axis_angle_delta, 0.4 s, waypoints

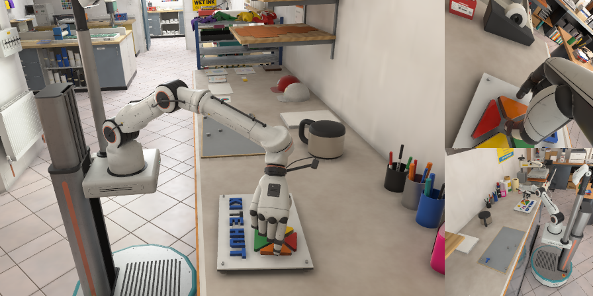R 588 -578 57, 0 0 -100, -32 -95 0, 33, tips 21 29 176, 22 104 178, 9 63 97, -14 58 86, -31 58 77. Base. Camera 378 -1397 764, 6 90 -43, 100 -9 -4

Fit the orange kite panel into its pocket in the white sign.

position: 0.2 0.0 -0.9; thumb: 0.0 -0.1 0.0; index: 0.0 0.0 0.0; middle: 0.0 -0.1 0.8; ring: 0.0 0.0 0.5; little: 0.2 -0.2 0.6
base: 0.0 0.0 0.0
